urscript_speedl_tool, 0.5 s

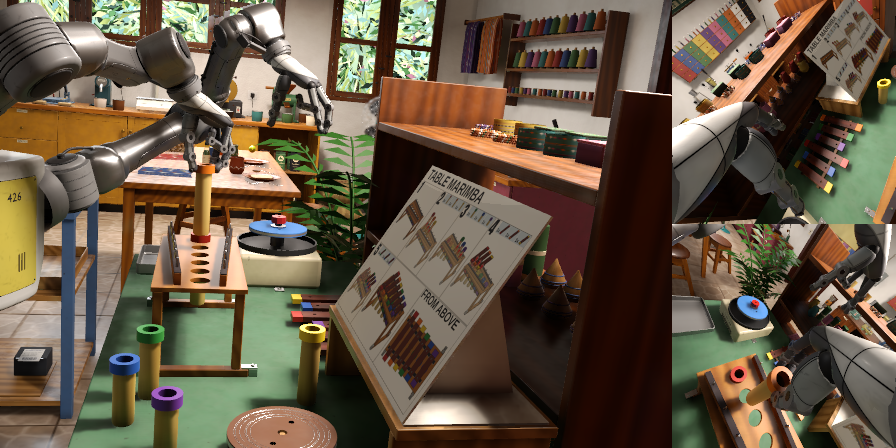R -245 189 1339, -1 100 -1, 72 2 70, 33, tips 14 25 134, 26 74 135, 7 75 135, -11 47 60. L -77 102 1471, 0 100 0, -95 0 32, 104, tips 9 10 133, 26 -112 135, 7 -113 135, -11 -43 71. Base. Camera 521, 2 21 98, 100 -9 0

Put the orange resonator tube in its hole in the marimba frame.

speedl(in_tool([0.016, 0.010, 0.045, 0.00, 0.00, -0.04]), a=5) # right
rq_move(208) # right
set_thumb([0.000, 0.000, 0.000]) # right
set_index([0.000, 0.000, 0.000]) # right
set_middle([0.000, 0.000, 0.000]) # right
set_ring([0.000, 0.000, 0.000]) # right
speedl(in_tool([0.001, -0.001, 0.000, 0.00, 0.00, 0.00]), a=5) # left
rq_move(0) # left
set_thumb([0.000, 0.000, 0.000]) # left
set_index([0.000, 0.000, 0.000]) # left
set_middle([0.000, 0.000, 0.000]) # left
set_ring([0.000, 0.000, 0.000]) # left
set_base([0.000, 0.000, 0.000])
